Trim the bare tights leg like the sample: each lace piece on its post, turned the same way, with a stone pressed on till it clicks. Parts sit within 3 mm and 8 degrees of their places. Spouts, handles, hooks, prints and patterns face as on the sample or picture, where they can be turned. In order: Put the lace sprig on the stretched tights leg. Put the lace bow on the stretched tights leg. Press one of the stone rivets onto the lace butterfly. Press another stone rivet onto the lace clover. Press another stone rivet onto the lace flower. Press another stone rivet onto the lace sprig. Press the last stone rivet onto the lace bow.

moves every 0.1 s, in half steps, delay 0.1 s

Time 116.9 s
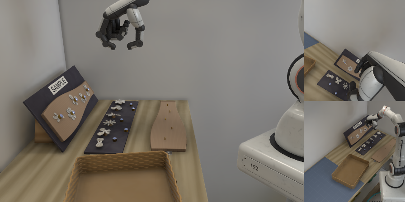C521 R478543474498600500400498506020t524538655i524595657m509562606r486557594l469555585e584455406

R501554498e499544502
R501546498e500544500
R501542498e500542500
R501540498e500542500
R501538498e500540500
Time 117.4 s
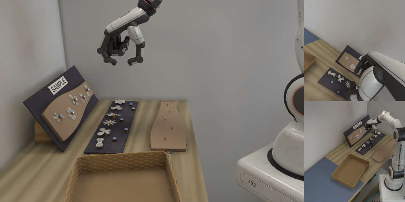C521 R478556474498600500400498506020t524538655i524595657m509562606r486557594l469555585e584467407

R501538498e500540500
R501538498e500540500
R500536497e501540498
R500540497e500542500
R501542498e500542500
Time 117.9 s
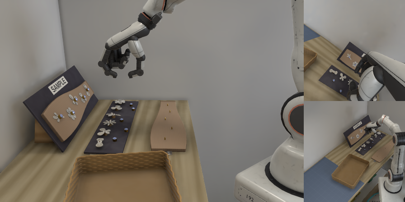C521 R478566474498600500400498506020t524538655i524595657m509562606r486557594l469555585e584478407

R501540498e500542500
R501538498e501542498
R501538498e501542498
R501540498e500542500
R501542498e500542500
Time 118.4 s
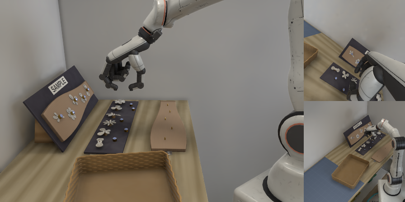C521 R478578474498600500400498506020t524538655i524595657m509562606r486557594l469555585e584489406

R501542498e500542500
R501540498e500542500
R501542498e500542500
R500538500e500540500
R501534498e501540498
